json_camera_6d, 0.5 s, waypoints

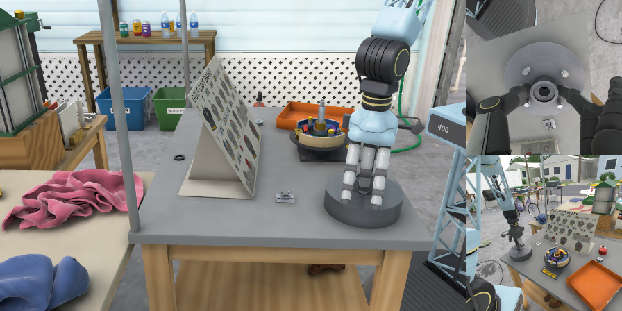R 307 54 965, 2 90 44, -36 42 -83, 45, tips 0 -35 176, 30 121 160, 0 33 178, -30 121 160. Base. Camera 555, -1 -90 -44
{"arm": {"position": [0.307, 0.054, 0.965], "rotation": [0.933, 0.144, -0.329, -0.359, 0.418, -0.834], "gripper": 0.045, "thumb": [0.000, -0.035, 0.176], "index": [0.030, 0.121, 0.160], "middle": [0.000, 0.033, 0.178], "ring": [-0.030, 0.121, 0.160]}, "base": [0.000, 0.000, 0.000]}

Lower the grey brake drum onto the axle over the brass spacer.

{"arm": {"position": [0.306, 0.018, 0.953], "rotation": [0.941, 0.137, -0.309, -0.338, 0.420, -0.842], "gripper": 0.030, "thumb": [0.000, 0.002, 0.161], "index": [0.030, 0.106, 0.170], "middle": [0.000, -0.021, 0.151], "ring": [-0.030, 0.107, 0.171]}, "base": [0.000, 0.000, 0.000]}
